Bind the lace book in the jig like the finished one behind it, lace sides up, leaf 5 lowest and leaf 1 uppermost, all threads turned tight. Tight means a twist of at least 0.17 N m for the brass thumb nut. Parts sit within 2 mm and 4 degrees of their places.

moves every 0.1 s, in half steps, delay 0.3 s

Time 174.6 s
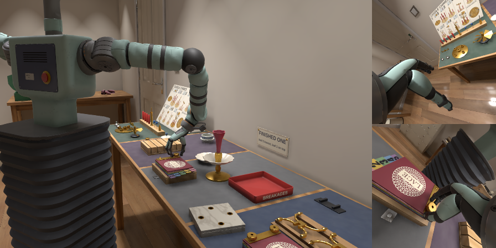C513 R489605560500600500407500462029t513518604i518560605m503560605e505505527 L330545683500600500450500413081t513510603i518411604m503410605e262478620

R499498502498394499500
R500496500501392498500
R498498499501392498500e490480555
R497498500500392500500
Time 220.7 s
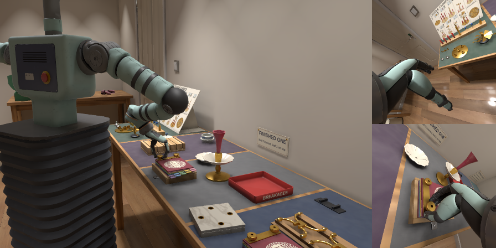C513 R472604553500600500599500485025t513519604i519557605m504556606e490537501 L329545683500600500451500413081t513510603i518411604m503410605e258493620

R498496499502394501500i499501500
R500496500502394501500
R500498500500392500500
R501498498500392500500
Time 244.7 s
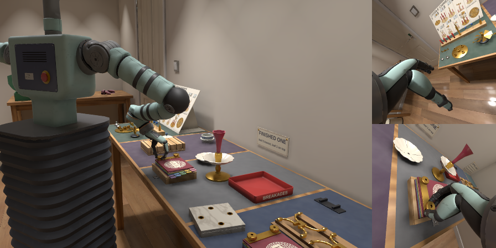C513 R472605553500600500594500466018t514523604i519555605m503553604e491538505 L329545683500600500451500413081t513510603i518411604m503410605e258493620

R501498498500430500500t500497500i500503500m500503500
R500498497500408500500t500498499
R500498497502398501500
R500498497502394501500m500502500
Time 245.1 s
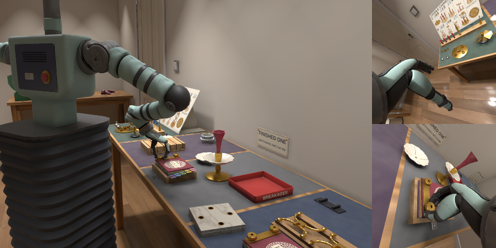C513 R472605553500600499599500485023t514520604i519557605m503556604e492535503 L329545683500600500451500413081t513510603i518411604m503410605e258493620

R498496499502394501500t499500501i499501500
R498496499502396501500t499500501m500502501
R500498500500394503500
R501498498500394503500
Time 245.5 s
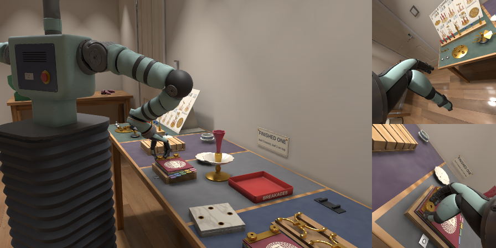C513 R472605553501600499583500556027t514519604i519559605m503558604e494520494 L329545683500600500451500413081t513510603i518411604m503410605e258493620

R500498497500394503500
R500498497500394500500
R501496498500396500500
R501496498499396502500
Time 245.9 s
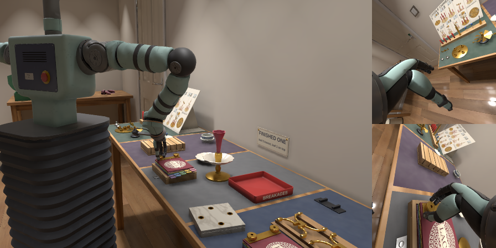C513 R472605553500600500518500598029t513519605i518560605m503560605e496504492 L329545683500600500451500413081t513510603i518411604m503410605e258493620

R502498501499394502500
R502498501499394502500
R500498500499394502500
R502498501500396500500
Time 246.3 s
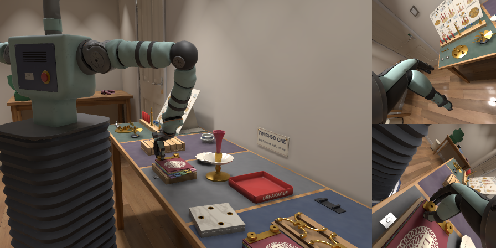C513 R472605553500600500442500581029t513519605i518560605m503560605e498501496 L329545683500600500451500413081t513510603i518411604m503410605e258493620

R502496501500396500500e515530556
R500496500500394500500
R500498500498394499500
R500498500498394499500
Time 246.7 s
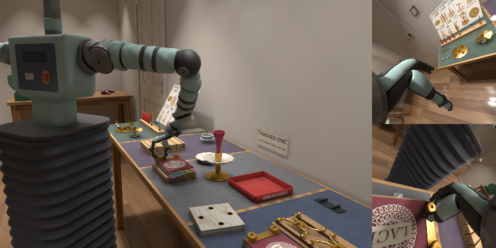C513 R472605553500600500401500515029t513519605i518560605m503560605e501508504 L330545683500600500451500413081t513510603i518411604m503410605e258493620

R499496502500394500500
R500498500500396500500
R500498500498396499500
R500498500500394497500e498516551
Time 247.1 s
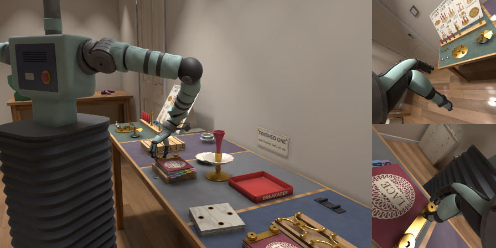C513 R472605553500600500421500439029t513519605i518560605m503560605e503514517 L330545683500600500451500413081t513510603i518411604m503410605e258493620

R500498500501394498500
R498496499500394500500
R498498499500396500500
R497498500500404500500
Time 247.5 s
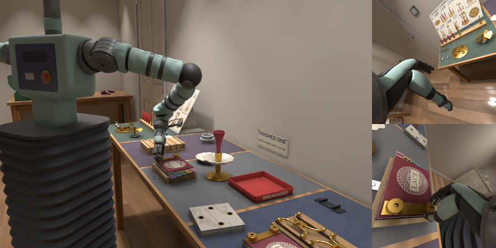C513 R472605553500600500489500401029t513519605i518560605m503560605e502518528 L329545683500600500451500413081t513510603i518411604m503410605e258493620

R498498499501440498500
R498498499501480498500
hold
hold
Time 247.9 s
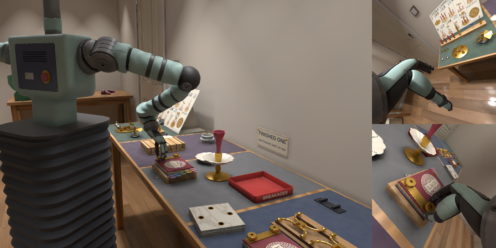C513 R472605553500600499562500422029t513519605i518560605m503560605e501522531 L329545683500600500451500413081t513510603i518411604m503410605e258493620

R501498498t500503500i500497500m500497500
R501498498500502500500t500506500i500495500m500495500
R501498498502504501500i500495500m500495500
R500498497502506501500t500502500i500495500m500494500
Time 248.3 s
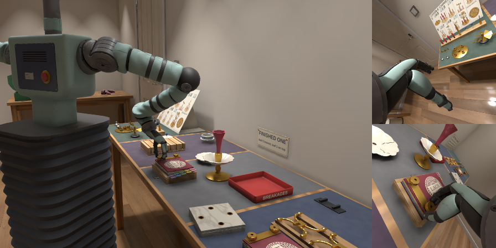C513 R472605553500600500569500428029t513519605i518560605m503560605e501522531 L329545683500600500451500413081t513510603i518411604m503410605e258493620

R500498497500506500500t500502500i500499500m500499500
R500498497500508500500t501509498i500496499m500498499
R500498497500514500500t501516495i499492497m500497498
R500498497500524500500t502519494i499490497m500495498
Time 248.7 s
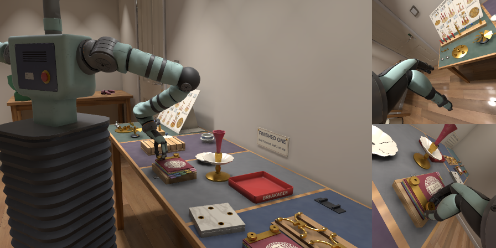C513 R472605553500600500567500426021t513522605i518555605m503555606e501522531 L329545683500600500451500413081t513510603i518411604m503410605e258493620

R500496497500546500500i499490497
R501496496500568500500t502519493i499489496m500495498
R501498496500588500500t502520493i499487496m501493498
R500498497500602500500
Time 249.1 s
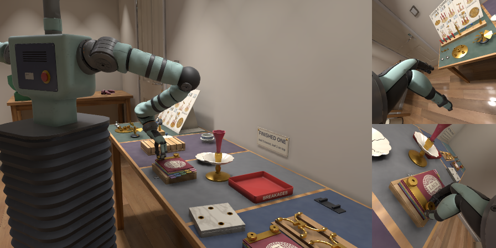C513 R472605553500600500558500419018t512524604i518554605m503554605e501522532 L329545683500600500451500413081t513510603i518411604m503410605e258493620

R500496497500608500500
R500496497500608500500
R501498498502608501500
R501498498502608501500
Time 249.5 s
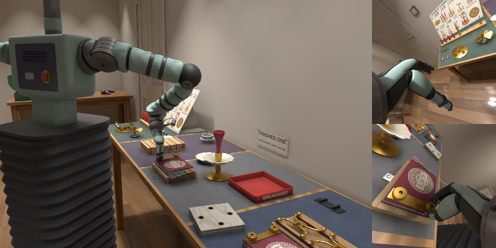C513 R472605553500600500498500400017t512524604i517554605m504554605e502518529 L329545683500600500451500413081t513510603i518411604m503410605e258493620

R501496498500608500500
R501498498500608500500
R500498497501608498500
R500496497501608498500
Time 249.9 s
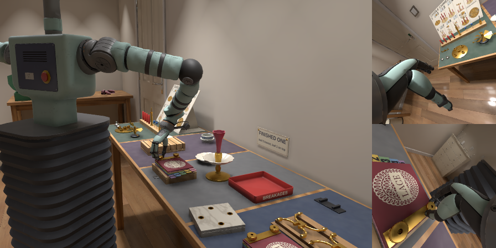C513 R472605553500600500425500434017t511524604i518554605m504554605e503514519 L330545683500600500451500413081t513510603i518411604m503410605e258493620

R500498497502608501500t504520494m500493497
R501498498502600501500
R503496497501562498500
R501496498501522498500
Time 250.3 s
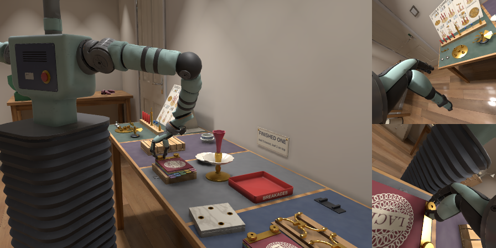C513 R472605553500600499401500511017t511524604i518554605m504554606e501508505 L329545683500600500451500413081t513510603i518411604m503410605e258493620

R500498500
hold
R501498498500502500500
R500498500500516500500
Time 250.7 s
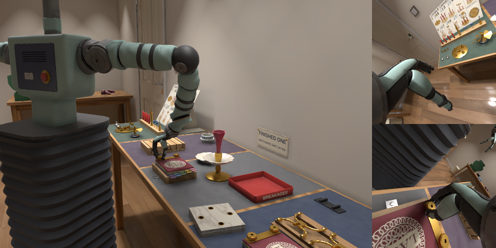C513 R472605553500600500417500556017t513525604i518555605m503554605e499504499 L329545683500600500451500413081t513510603i518411604m503410605e258493620

R498498499500532500500t503518494
R500498497501538498500
R501498498501538498500
R501498498500524500500
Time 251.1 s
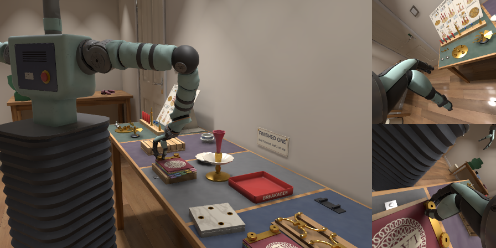C513 R472605553499600500421500561017t513525605i518555606m503554605e499503498 L329545683500600500451500413081t513510603i518411604m503410605e258493620

hold
hold
R500498500500516500500
R500498500500534500500
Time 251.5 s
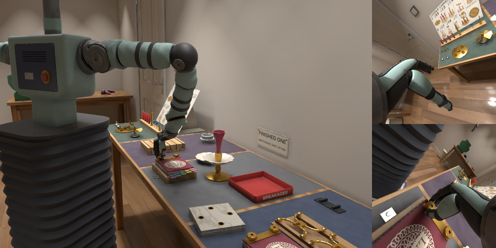C513 R472605553500600500438500579017t513525605i518555606m503554605e498502496 L329545683500600500451500413081t513510603i518411604m503410605e258493620

R501498498500540500500
R501498498500538500500
R501498498501522498500t501518493
hold
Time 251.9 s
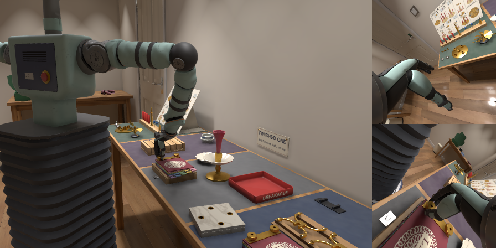C513 R472605553499600500449500586017t513525605i518555606m503554605e498501495 L329545683500600500451500413081t513510603i518411604m503410605e258493620

R501498498500502500500
Rt503520493i499485494
Rt503522492i499483494m500492497
R501498498500502500500t503523491i499483493
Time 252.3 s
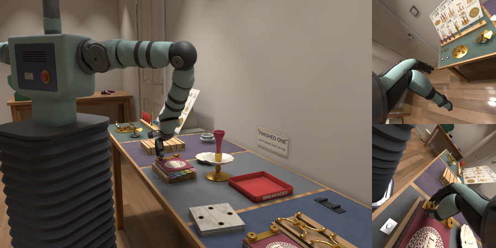C513 R472605553500600500465500594017t512525604i518555606m503554605e497501494 L329545683500600500451500413081t513510603i518411604m503410605e258493620

R501498498500516500500t503524491e498502496
R501498498500528500500
R503498500500522500500
hold
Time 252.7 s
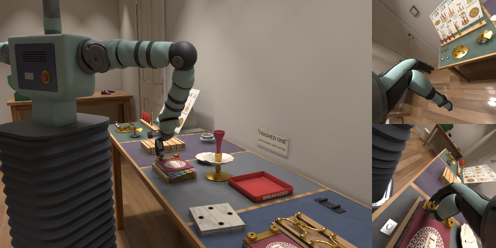C513 R472605553500600500467500594017t512525604i518555605m503554605e497501494 L329545683500600500451500413081t513510603i518411604m503410605e258493620

hold
R503498500500516500500
R503498500500532500500t505523491
R503498500498522499500
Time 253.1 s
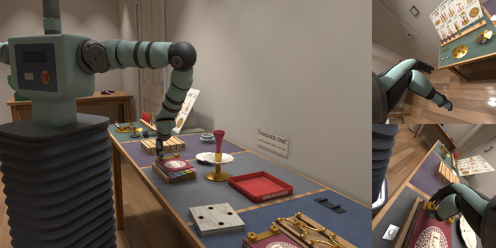C513 R472605553499600500481500598017t511525604i518554605m503554605e497501494 L329545683500600500451500413081t513510603i518411604m503410605e258493620

hold
R501498498500502500500
hold
hold
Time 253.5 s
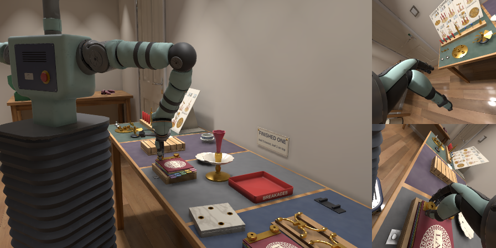C513 R472605553500600500496500600017t512525604i518554605m503554605e497502494 L329545683500600500451500413081t513510603i518411604m503410605e258493620

R503498500501516498500
R503498500501530498500
R501498498500522500500
R501498498500508500500
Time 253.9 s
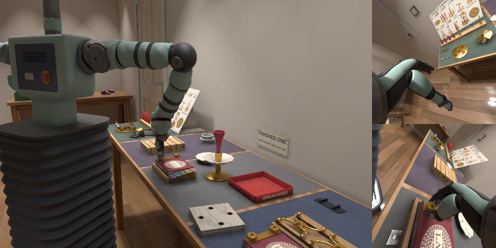C513 R472605553499600499497501600016t512525604i518554605m503554605e497502493 L329545683500600500451500413081t513510603i518411604m503410605e258493620

hold
hold
R504498498500518500500t506523491i499484494
R503498500500532500500
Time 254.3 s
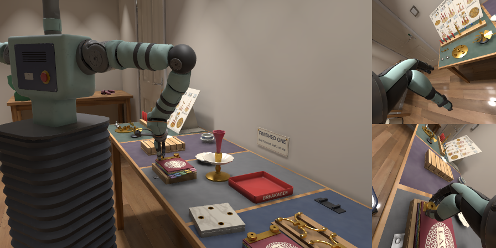C513 R472605553500600500512500599016t511525604i518554605m503554605e497503493 L329545683500600500451500413081t513510603i518411604m503410605e258493620

R501498498500522500500
R503498497500508500500
hold
hold
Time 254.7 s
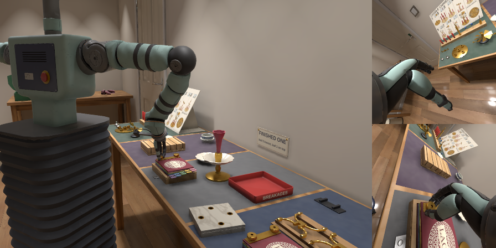C513 R472605553500600500524500597017t512525604i518554605m503553605e496505493 L329545683500600500451500413081t513510603i518411604m503410605e258493620

R501498498500516500500
R501498498500532500500
R501498498500524500500
hold
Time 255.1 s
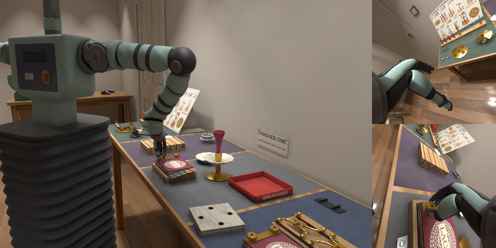C513 R472605553500600500528500596016t513525604i518555605m503553605e496505493 L329545683500600500451500413081t513510603i518411604m503410605e258493620

hold
hold
hold
hold
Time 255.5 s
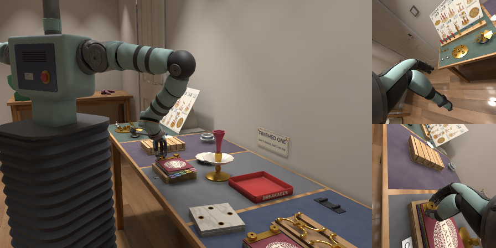C513 R472605553500600500542500591016t512525604i518555605m503554605e496508493 L329545683500600500451500413081t513510603i518411604m503410605e258493620

R501498498500516500500e495514496
R501498498500532500500
R501498498500524500500
hold
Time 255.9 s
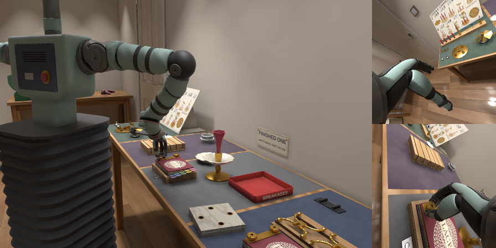C513 R472605553500600500544500590016t513525604i518555605m503553605e496508493 L329545683500600500451500413081t513510603i518411604m503410605e258493620

hold
R503498497500518500500
R501498498500532500500
R501498498500522500500
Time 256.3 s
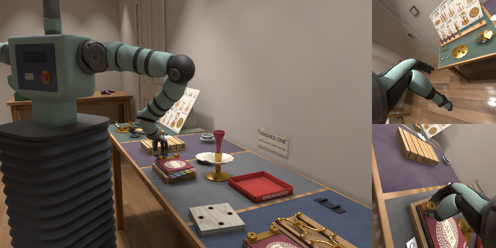C513 R472605553500600500556501583016t512525604i518555605m503553605e496511492 L329545683500600500451500413081t513510603i518411604m503410605e258493620

R503498497
hold
hold
R501498498500518500500
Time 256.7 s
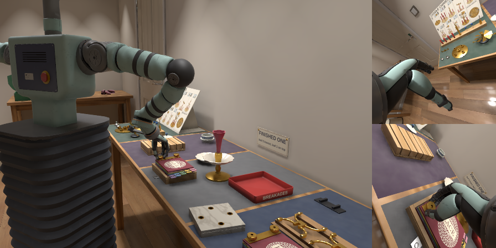C513 R472605553499600500568501573017t512525604i518554605m503553605e495514492 L329545683500600500451500413081t513510603i518411604m503410605e258493620

R501498498500532500500
R503498497500524500500
Rt506522492
hold
hold
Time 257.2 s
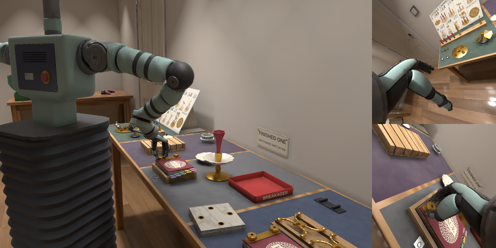C513 R472605553499600500576501565017t512525604i518554605m503553605e495517493 L329545683500600500451500413081t513510603i518411604m503410605e258493620

R503498497500518500500
R503498497500532500500
R501498498500522500500
R500498500500508500500
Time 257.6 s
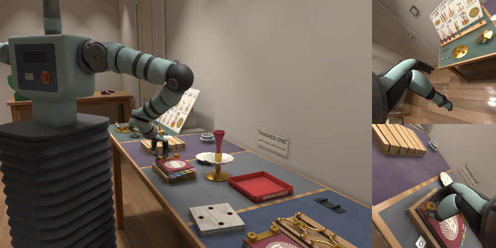C513 R472605553499600500579501562017t512525604i518554605m503553605e495518493 L329545683500600500451500413081t513510603i518411604m503410605e258493620

hold
hold
Rt506521493i499484495m501496498
hold
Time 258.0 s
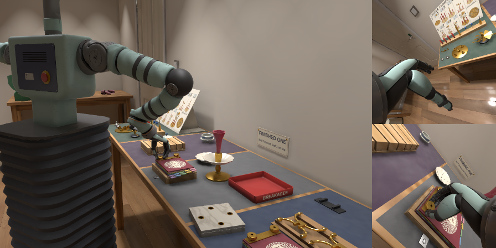C513 R472605553499600500587501549016t511524604i518555605m503552605e494522494 L329545683500600500451500413081t513510603i518411604m503410605e258493620

hold
R500498503i499485495
Rt507520493
Ri500486495
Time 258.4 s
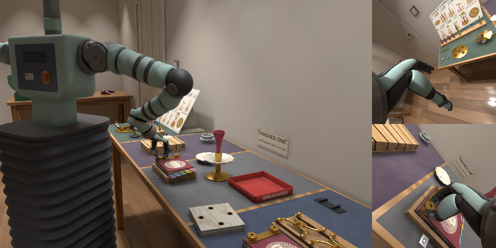C513 R472605553499600500587501549016t511524604i517555605m503552605e494522494 L329545683500600500451500413081t513510603i518411604m503410605e258493620

Rt507520493m500497498
hold
R500498500500510500500
R500498500500526500500
R499498502500528500500t506522492i498485494m500496499
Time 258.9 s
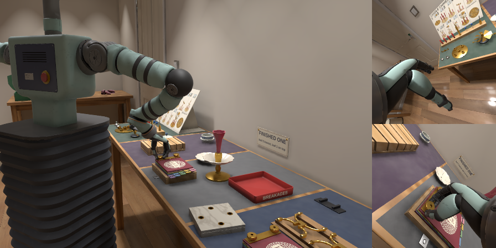C513 R472605553499600500587501549016t512524604i518554605m504552604e494522494 L329545683500600500451500413081t513510603i518411604m503410605e258493620

R499498502498516499500
hold
hold
R503498500500518500500
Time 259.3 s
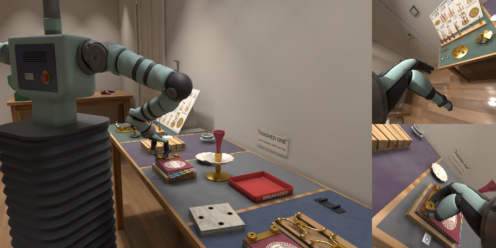C513 R472605553499600500593501536016t512524604i518554605m503552604e493525495 L329545683500600500451500413081t513510603i518411604m503410605e258493620

R503498500500532500500
R500498500500524500500
Rt509523492
hold
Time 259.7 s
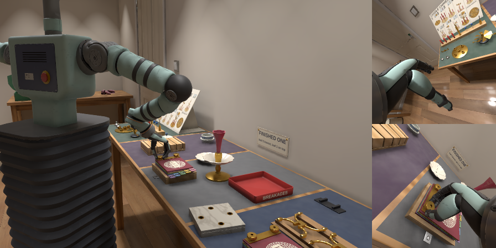C513 R472605553500600500596500529016t511524604i517554605m503551604e493527496 L329545683500600500451500413081t513510603i518411604m503410605e258493620

hold
R503498500500518500500
R503498500500534500500
R500498500500524500500t511522492m500497499
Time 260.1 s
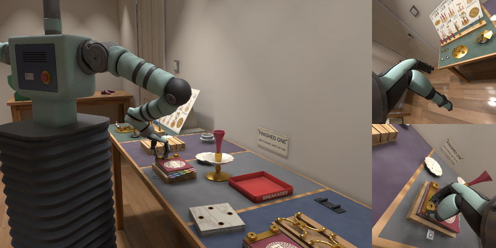C513 R472605553500600500598501520016t510524604i517554605m503551604e493530497 L329545683500600500451500413081t513510603i518411604m503410605e258493620

hold
hold
R502498504501502498500t511520493i500486495m500499500
hold
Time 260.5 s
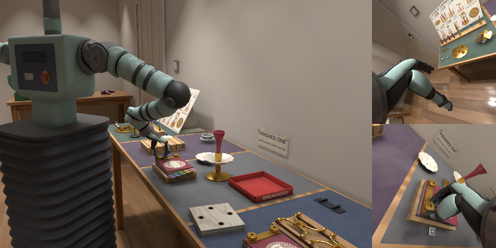C513 R472605553499600500600501505015t509525604i517554605m503551604e492532499 L329545683500600500451500413081t513510603i518411604m503410605e258493620

hold
R502496507500498500500t508515496i499489497m501500500
R502496507500496500500t503505499i499496499m500500499
R502496507502494501500t500499500i499500500m500501500
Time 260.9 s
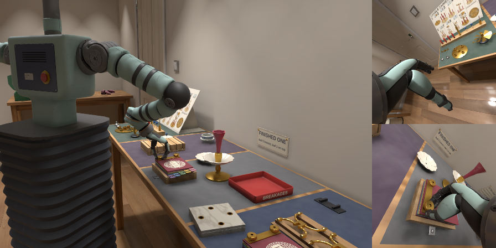C513 R472605553500600500600500503015t511524604i518554605m503550604e492533499 L329544683500600500451500413081t513510603i518411604m503410605e258493620

R500496506502488501500t500499500i500501500
R502496504500474500500t501499500i501502500m500502500
R502498501500458500500t502499500i501502500m500502500
R500498500500438500500t502496500i500505500m500507500
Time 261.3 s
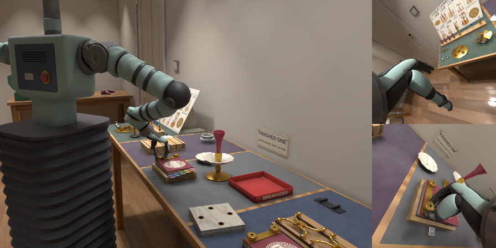C513 R472605553500600500600500506018t510523605i517555605m503551604e492532499 L329544683500600500451500413081t513510603i518411604m503410605e258493620

R500498500500420500500t503497499i500504500m500508500
R500498497502412501500t503498499i500502500
R500498497502410501500t502500500m500503501
R500498497502410501500
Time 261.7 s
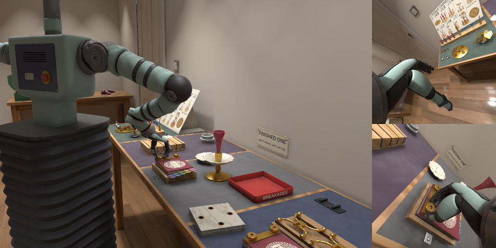C513 R473605554500600499593500537024t510519605i518558605m503554604e493526495 L329545683500600500451500413081t513510603i518411604m503410605e258493620

R500496500502410501500
R500496500502410501500t500501500
R501498498499416502500
R500498497499448502500
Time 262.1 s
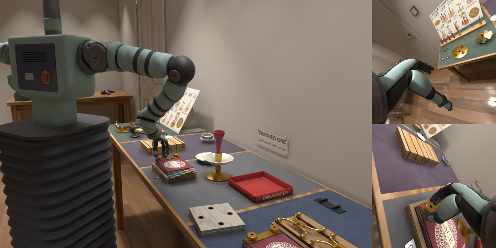C513 R473605554500600500549500587030t513518604i518560605m503560605e496510492 L329545683500600500451500413081t513510603i518411604m503410605e258493620

hold
R501496498500496500500
hold
R500498500
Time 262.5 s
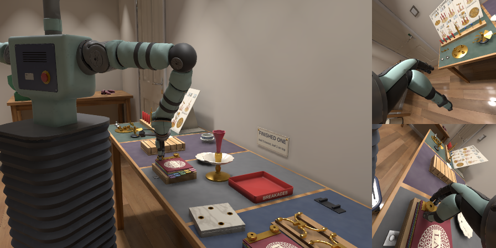C513 R472605554500600500494500600029t513518604i518560605m503560605e497502493 L329545683500600500451500413081t513510603i518411604m503410605e258493620

hold
R499498502
R496498502502500501500
hold
